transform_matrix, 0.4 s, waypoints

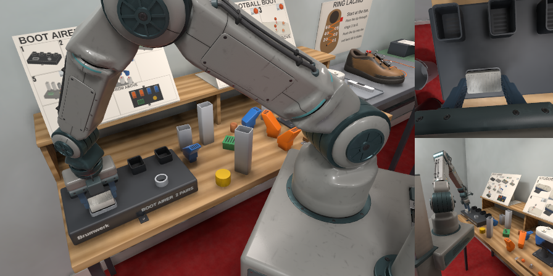R 587 186 86, 18 -11 -98, -53 -85 0, 59. Base. Camera 80 495 603, 41 -72 -56, -88 -46 -5
matrix: 0.828 -0.533 0.176 0.587 -0.521 -0.846 -0.113 0.186 0.209 0.002 -0.978 0.086; gripper: 0.059
base: 0.000 0.000 0.000

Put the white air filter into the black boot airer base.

matrix: 0.828 -0.533 0.176 0.586 -0.521 -0.846 -0.113 0.186 0.209 0.002 -0.978 0.076; gripper: 0.046
